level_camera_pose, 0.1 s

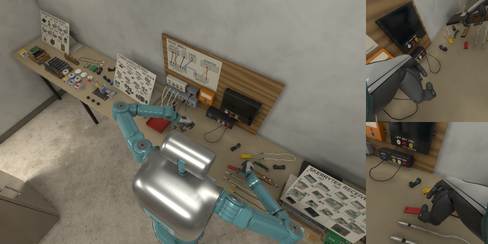R 379 1306 481, -37 88 29, 63 1 78, 11, tips 17 29 106, 18 65 108, 7 43 74. L 37 1235 718, 11 97 -23, -91 0 -41, 10, tips 17 -29 106, 17 -66 108, 7 -44 74. Base. Camera 1418, 0 84 54, 100 -1 0
R595827370463588529563501578011t500500500i500500500m500500500 L509809430511597477409500459010t500500500i500500500m500500500 B500500500

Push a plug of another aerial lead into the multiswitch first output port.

R593833366462589526557500582011t500500501 L509809430511597477409500459011i500501500
